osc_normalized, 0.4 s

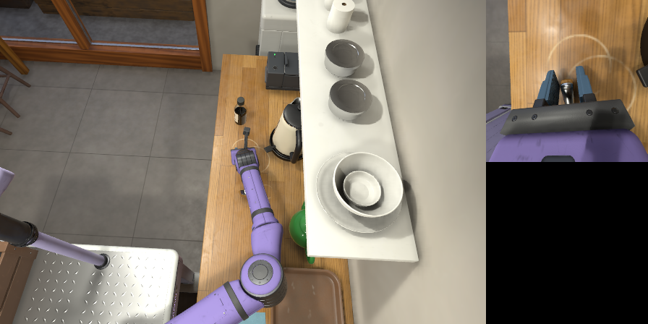R 544 696 32, -11 63 -77, 98 18 0, 31. Camera 556 121 1116, 0 44 -90, 100 5 2

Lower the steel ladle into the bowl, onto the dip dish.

[0.001, 0.007, -0.003, 0.000, 0.000, 0.000, 0.34]
